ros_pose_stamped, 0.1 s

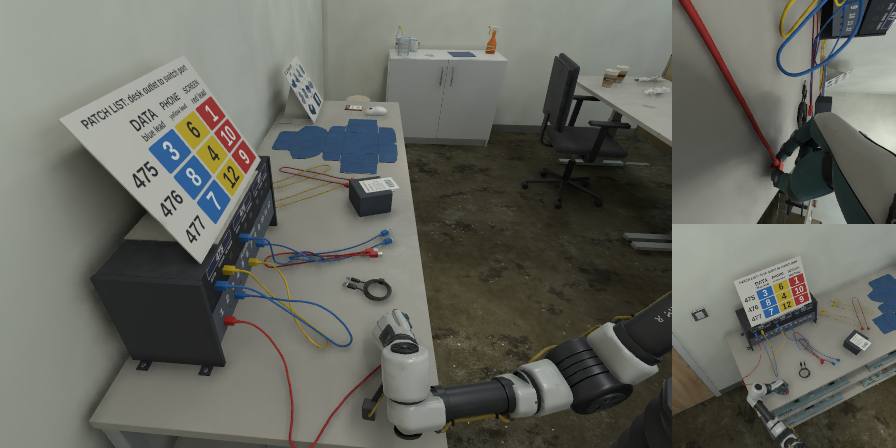R 389 -412 15, -65 -31 -70, 42 -91 1, 1, tips 15 35 124, 18 58 125, 7 44 71, -9 40 63, -21 39 57. Base. Camera 634 50 683, -16 -80 -58, -98 20 0
pose: {position: {x: 0.3887, y: -0.4117, z: 0.0150}, orientation: {x: 0.900, y: 0.198, z: -0.379, w: 0.087}}
gripper: {position: 0.0008}
thumb: {thumb_x: 0.0147, thumb_y: 0.0349, thumb_z: 0.1236}
index: {index_x: 0.0181, index_y: 0.0576, index_z: 0.1253}
middle: {middle_x: 0.0066, middle_y: 0.0437, middle_z: 0.0708}
ring: {ring_x: -0.0095, ring_y: 0.0399, ring_z: 0.0628}
little: {little_x: -0.0210, little_y: 0.0390, little_z: 0.0565}
base: {forward: 0.0000, left: 0.0000, turn_left: 0.000}

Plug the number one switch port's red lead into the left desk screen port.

pose: {position: {x: 0.3889, y: -0.4120, z: 0.0341}, orientation: {x: 0.900, y: 0.198, z: -0.379, w: 0.087}}
gripper: {position: 0.0000}
thumb: {thumb_x: 0.0167, thumb_y: 0.0519, thumb_z: 0.1176}
index: {index_x: 0.0191, index_y: 0.0396, index_z: 0.1183}
middle: {middle_x: 0.0066, middle_y: 0.0437, middle_z: 0.0685}
ring: {ring_x: -0.0095, ring_y: 0.0399, ring_z: 0.0605}
little: {little_x: -0.0201, little_y: 0.0400, little_z: 0.0550}
